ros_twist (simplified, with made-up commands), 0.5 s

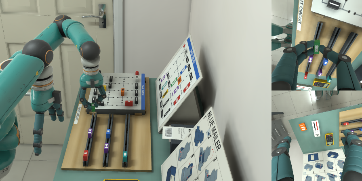R 372 -146 305, 0 0 -100, 0 100 0, 126, tips 0 -75 146, 12 74 147, -12 74 147. L 374 285 114, 0 -1 -100, 94 35 0, 7, tips 0 12 144, 12 -12 146, -12 -12 146. Base. Camera 730 -906 931, -13 84 -52, 99 16 2

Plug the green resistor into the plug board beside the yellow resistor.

right_twist: {linear: {x: 0.000, y: 0.000, z: 0.000}, angular: {x: 0.00, y: 0.00, z: 0.00}}
right_gripper: {position: 0.126}
right_thumb: {thumb_x: 0.000, thumb_y: 0.000, thumb_z: 0.000}
right_index: {index_x: 0.000, index_y: 0.000, index_z: 0.000}
right_middle: {middle_x: 0.000, middle_y: 0.000, middle_z: 0.000}
left_twist: {linear: {x: 0.021, y: 0.119, z: 0.004}, angular: {x: -0.01, y: 0.03, z: 0.69}}
left_gripper: {position: 0.000}
left_thumb: {thumb_x: 0.000, thumb_y: 0.003, thumb_z: 0.003}
left_index: {index_x: 0.000, index_y: -0.002, index_z: 0.002}
left_middle: {middle_x: 0.000, middle_y: 0.000, middle_z: 0.000}
cmd_vel: {linear: {x: 0.000, y: 0.000}, angular: {z: 0.000}}
